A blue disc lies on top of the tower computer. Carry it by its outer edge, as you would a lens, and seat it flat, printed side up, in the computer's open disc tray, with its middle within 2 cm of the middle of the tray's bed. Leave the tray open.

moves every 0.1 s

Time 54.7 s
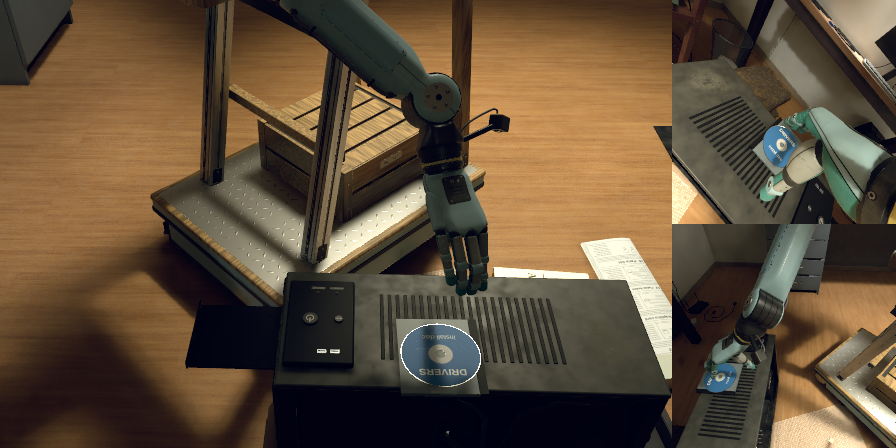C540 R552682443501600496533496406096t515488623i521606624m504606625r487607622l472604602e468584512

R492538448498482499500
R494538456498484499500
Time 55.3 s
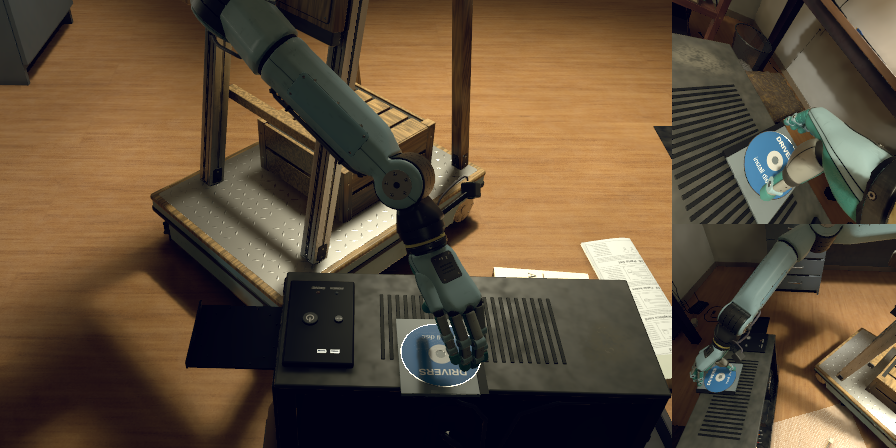C540 R549699425503600496552495415096t515488623i521606624m504606625r487607622l472604602e467610509

hold
hold
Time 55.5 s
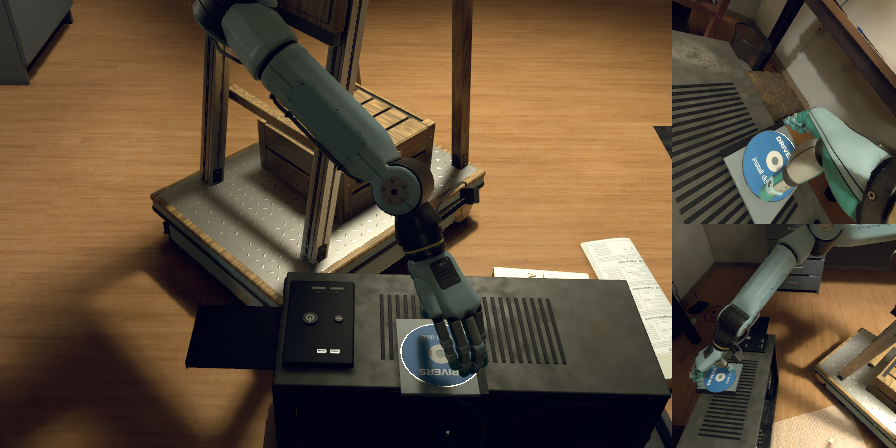C540 R549700424503600495552494415096t515488623i521606624m504606625r487607622l472604602e468611509

hold
hold
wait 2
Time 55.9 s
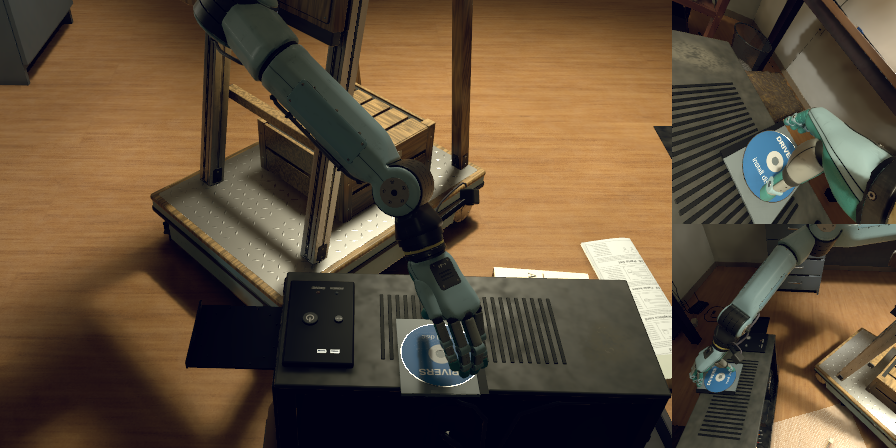C540 R549700424503600495552494415096t515488623i521606624m504606625r487607622l472604602e468612509

R501496502
hold
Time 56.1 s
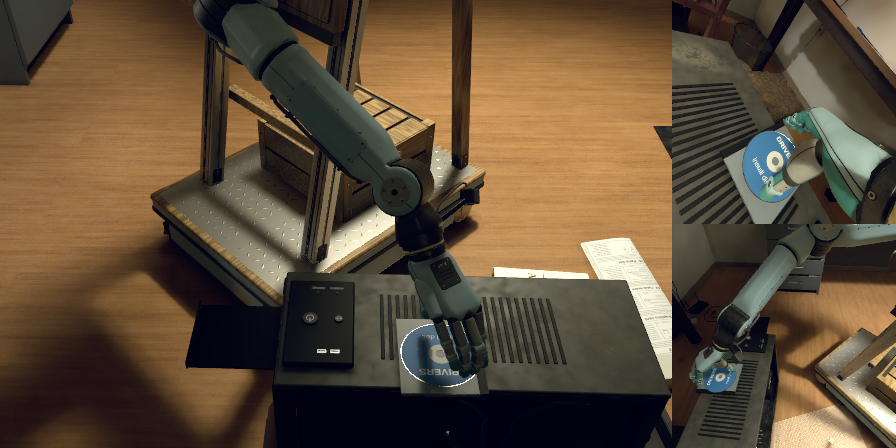C540 R549700424503600495552494415096t515488623i521606624m504606625r487607622l472604602e468611509

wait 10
R500499501
R502501501
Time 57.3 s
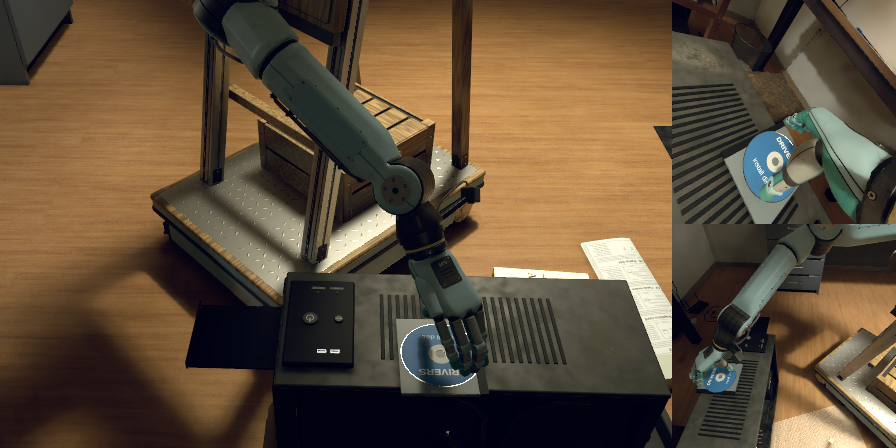C540 R549700424503600495552494415096t515488623i521606624m504606625r487607622l472604602e468611509

R504502501
R505503502499500500500
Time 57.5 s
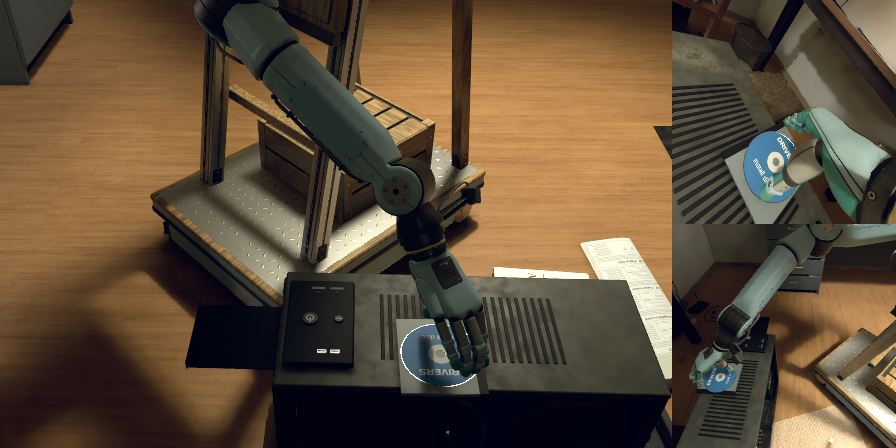C540 R550700424503600495552494415096t515488623i521606624m504606625r487607622l472604602e468612510

R505503502
R504503501
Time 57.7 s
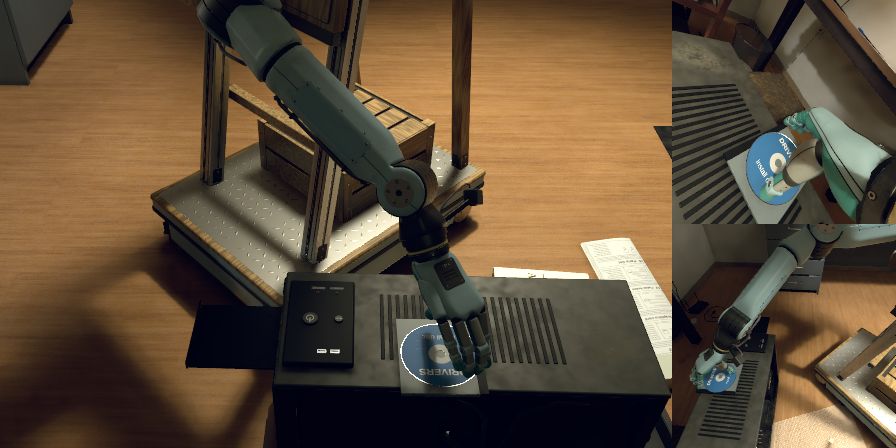C540 R551701424503600495552494415096t515488623i521606624m504606625r487607622l472604602e469612510

R504503501
R504503501
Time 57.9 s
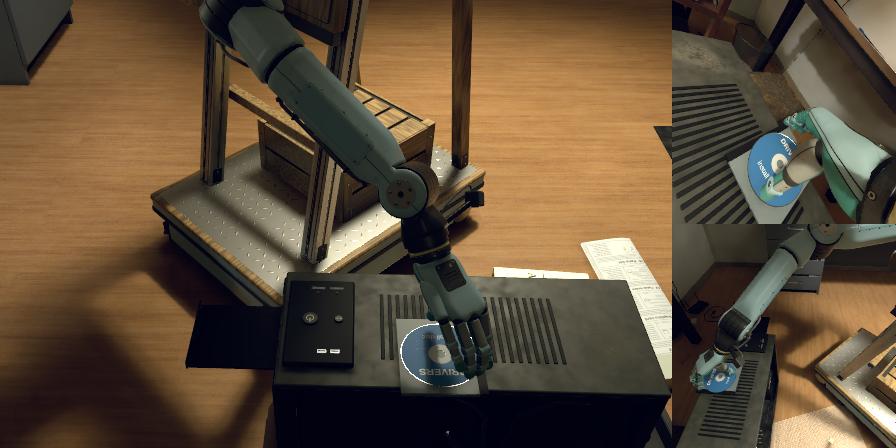C540 R551702424503600495552494415096t515488623i521606624m504606625r487607622l472604602e470613510

R504503501
R504504502
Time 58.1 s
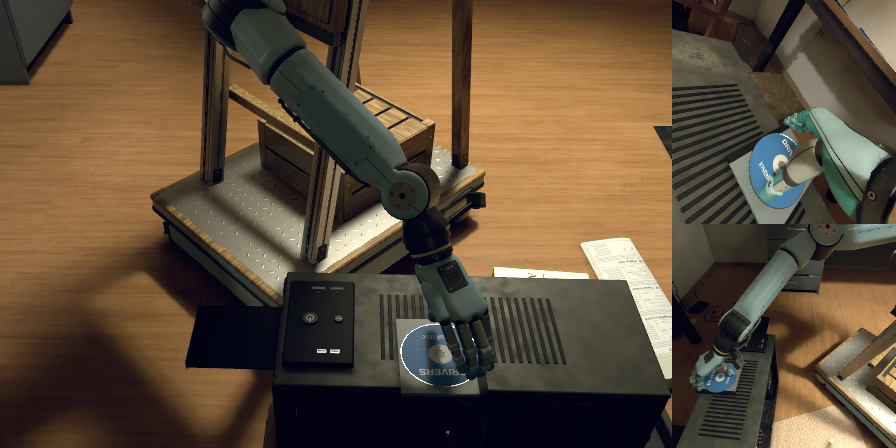C540 R552702424503600495552494415096t515488623i521606624m504606625r487607622l472604602e471614510

R503505502
R502505501
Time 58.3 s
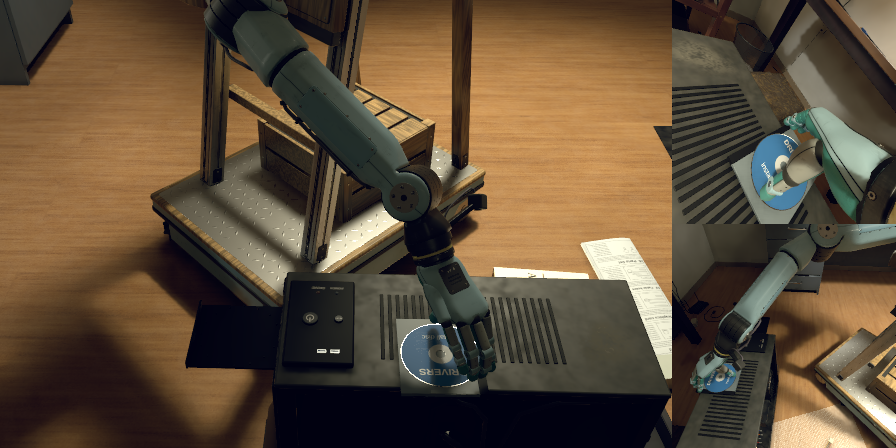C540 R553703425503600495552494415096t515488623i521606624m504606625r487607622l472604602e472615511

R501505501
R501503501
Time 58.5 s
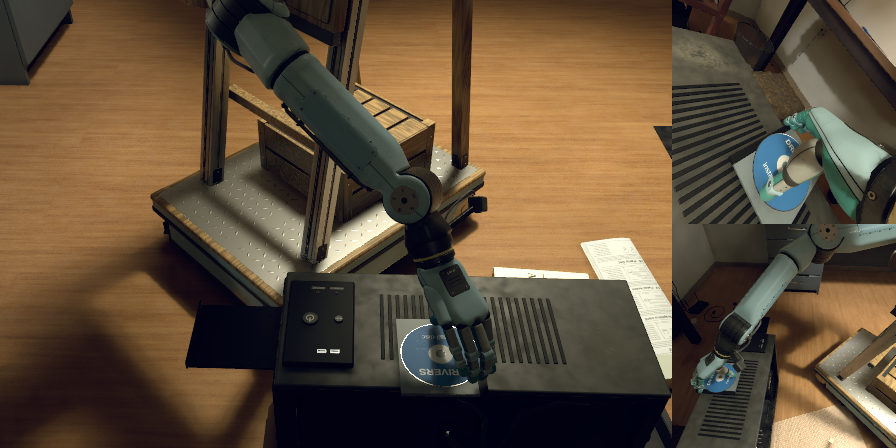C540 R553705424503600495552494415096t515488623i521606624m504606625r487607622l472604602e472616511

R501503501
R500502500
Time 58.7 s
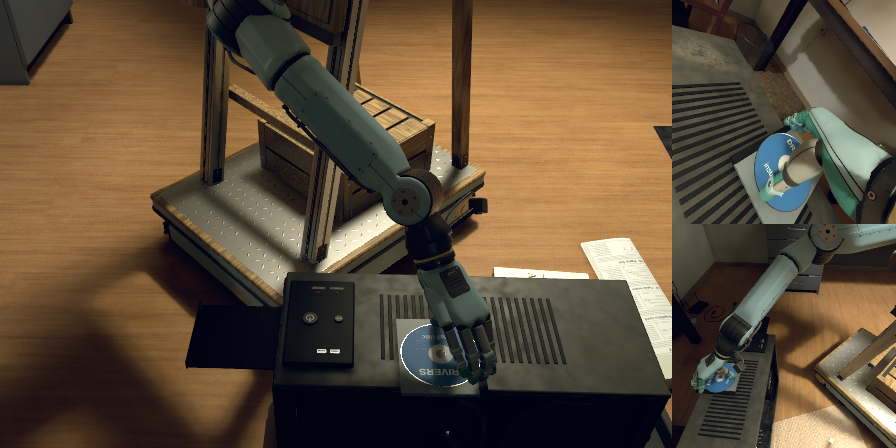C540 R553705425503600495552494415096t515488623i521606624m504606625r487607622l472604602e472617511

R500502500
R499501501
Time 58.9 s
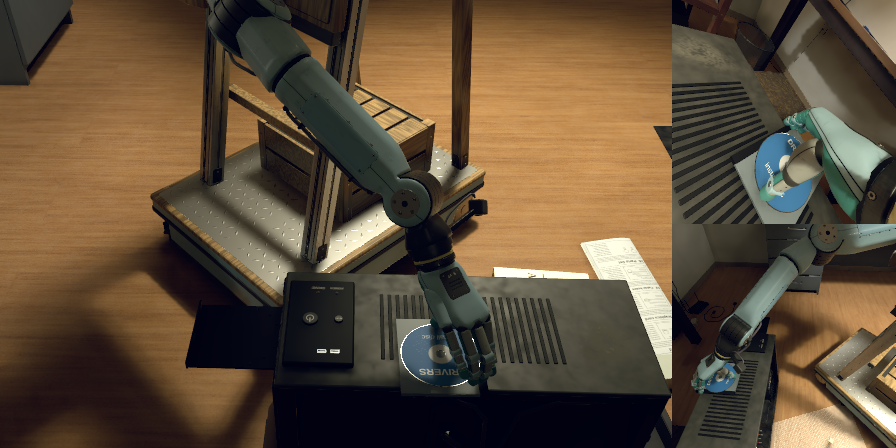C540 R553706424503600495552494415096t515488623i521606624m504606625r487607622l472604602e473617511

R500502501
R499502501
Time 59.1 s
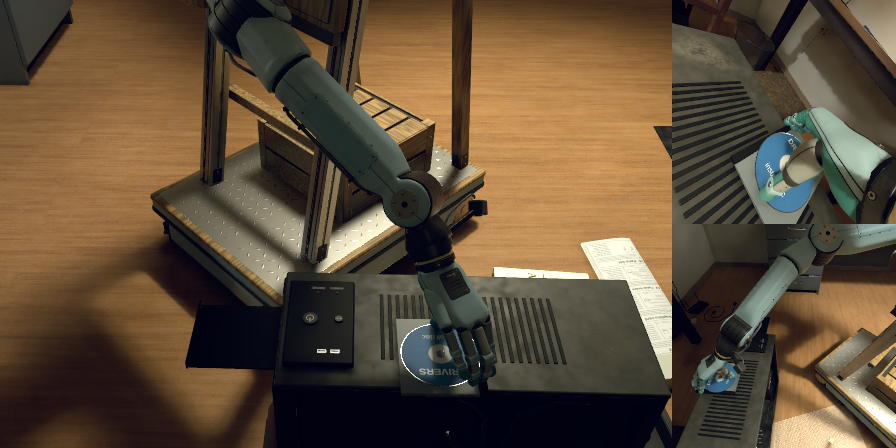C540 R553706425503600495552494415096t515488623i521606624m504606625r487607622l472604602e473617511

R500503501
R500498501
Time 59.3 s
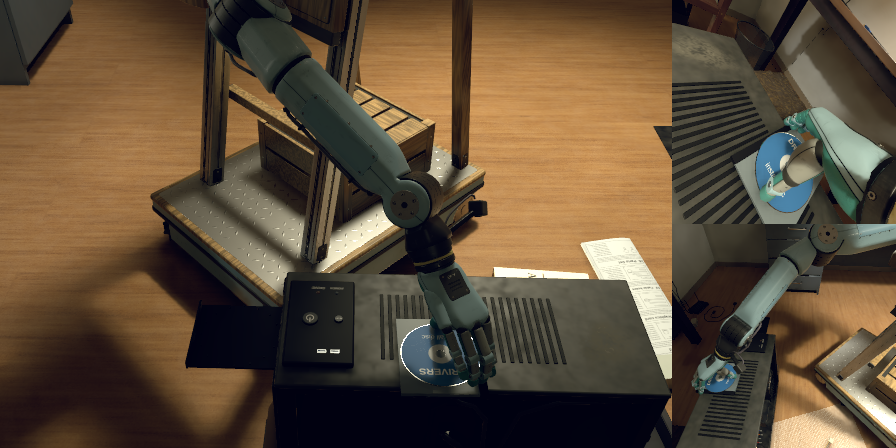C540 R553706424503600495552494415096t515487623i521606624m504606625r487607622l472604602e473618511

hold
hold
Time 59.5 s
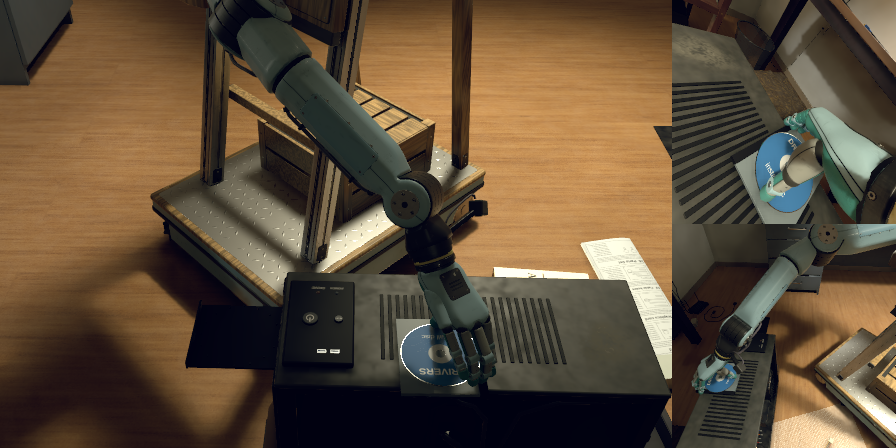C540 R553706425503600495552494415096t515487623i521606624m504606625r487607622l472604602e473617511

hold
hold
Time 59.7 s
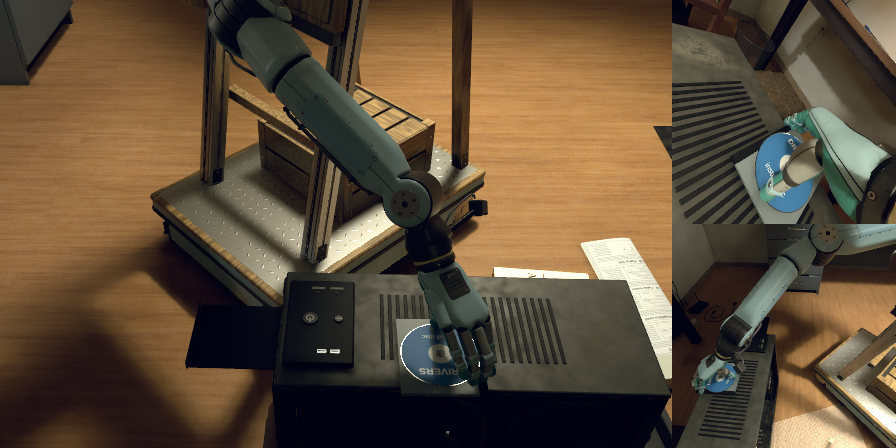C540 R553706425503600495552494415096t515487623i521606624m504606625r487607622l472604602e473617511

hold
R498500499
R495500498
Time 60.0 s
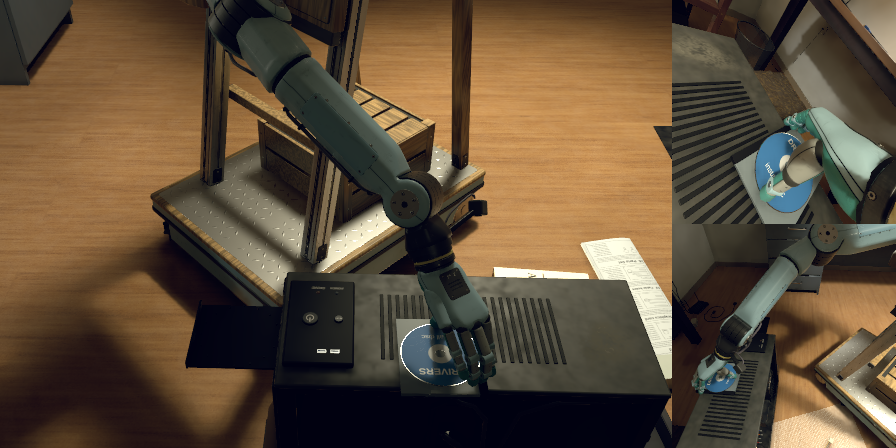C540 R553706424503600495552494415096t515487623i521606624m504606625r487607622l472604602e473617511

R490501494
R486500491t500501500
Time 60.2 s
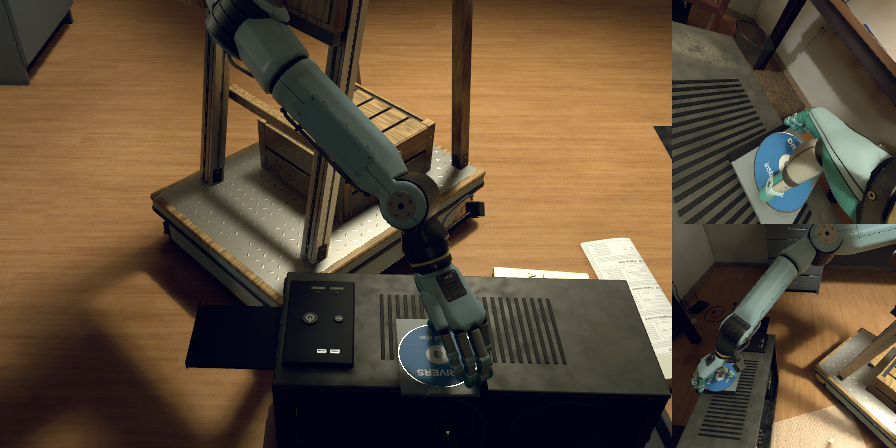C540 R551706423503600495552494415096t516487623i521606624m504606625r487607622l472604602e472618511

R481500488
R479500487499499500500
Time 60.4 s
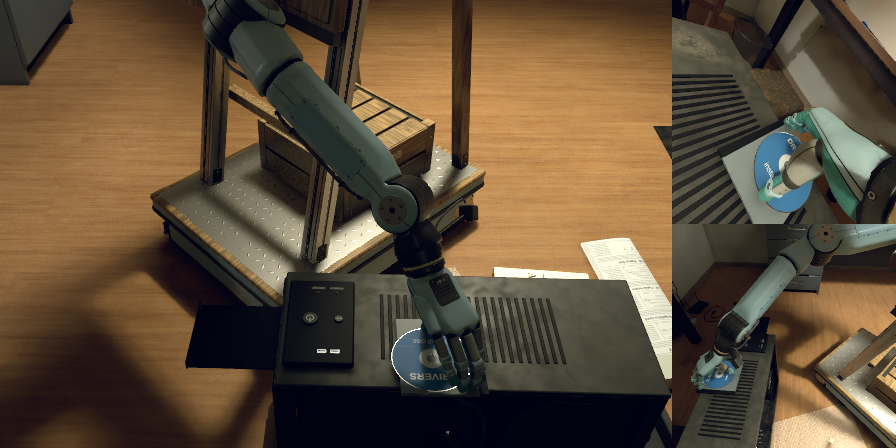C540 R548706421503600495552494415096t516487623i521606624m504606625r487607622l472604602e470618510

R477500486t499502501
R477499486t498502501
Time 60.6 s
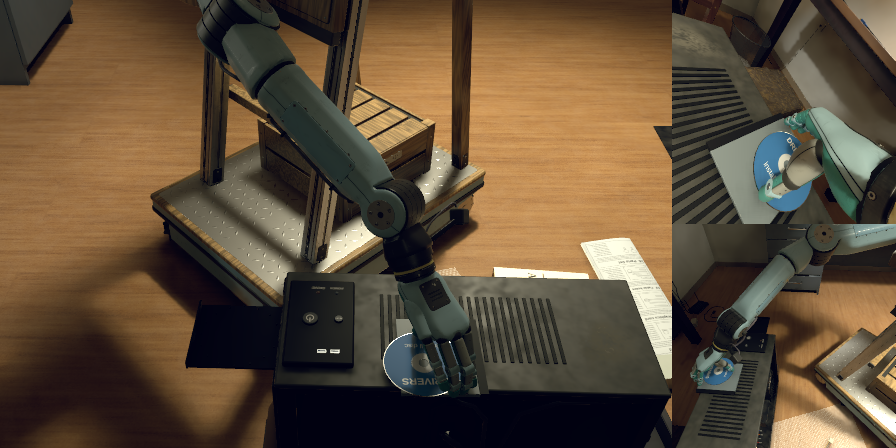C540 R544706419503600495552494415096t517487623i521606624m504606625r487607622l472604602e468619510

R481499487
R485499490
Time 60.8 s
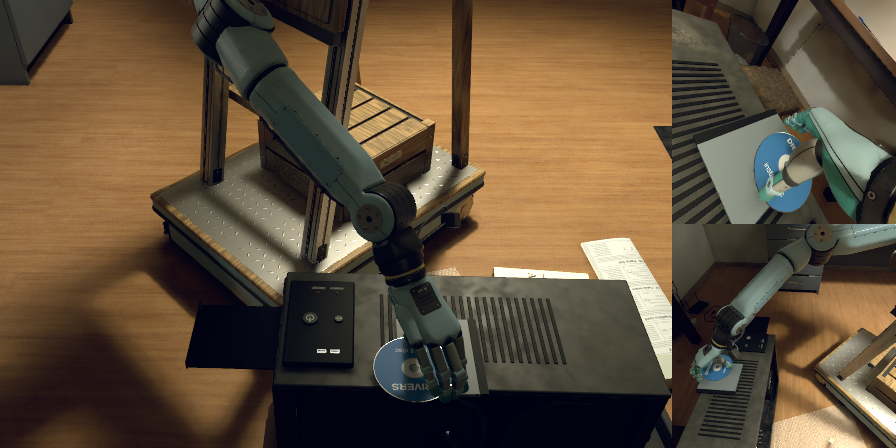C540 R541706417503600495552494415096t516487623i521606624m504606625r487607622l472604602e466620509

R491497494
R495494497t498502501
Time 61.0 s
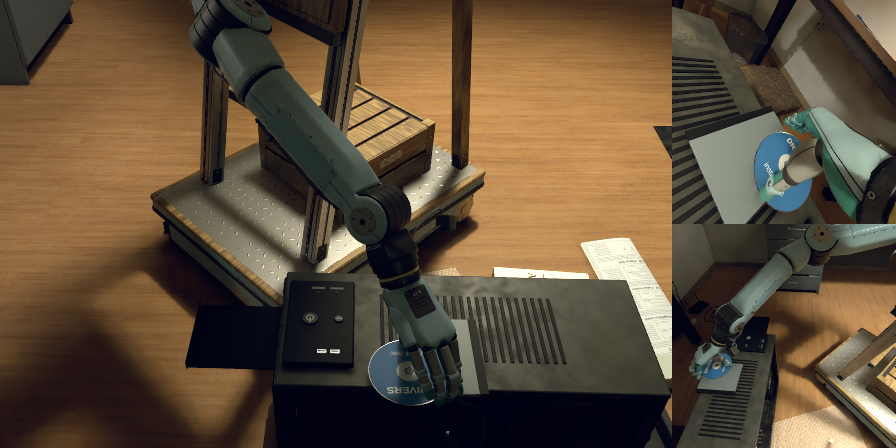C540 R540706416503600495552494415096t515488623i521606624m504606625r487607622l472604602e465621509

R494492498
R489492498
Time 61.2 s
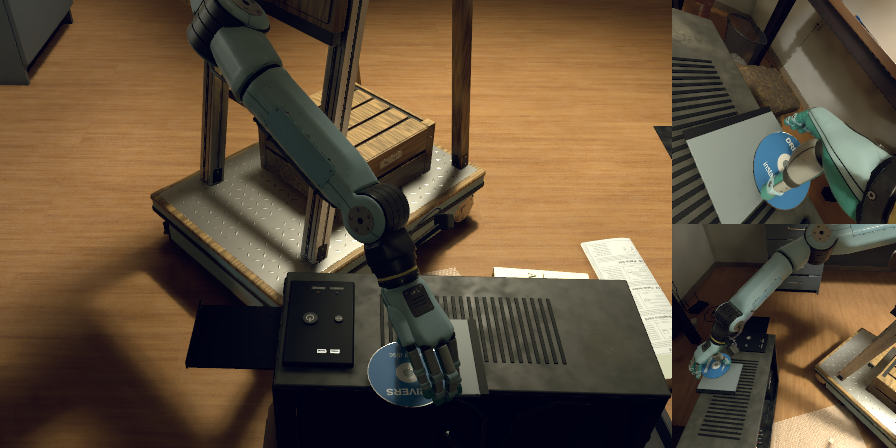C540 R539705416503600494553494415096t514490623i521606624m504606625r487607622l472604602e464620509

R485494497t500499500
R484496497t501498500
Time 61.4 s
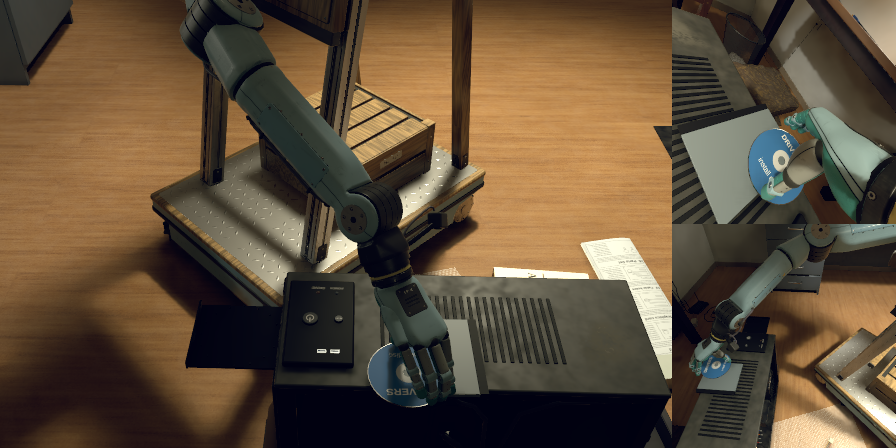C540 R536704415503600494553493415096t514489623i521606624m504606625r487607622l472604602e462619508

R488497498
hold
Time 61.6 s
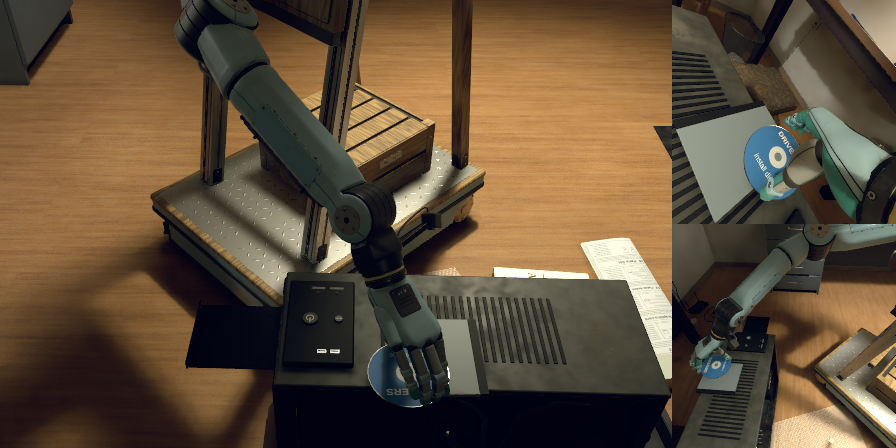C540 R535704415503600494553493415096t515488623i521606624m504606625r487607622l472604602e460618508

hold
R499498500
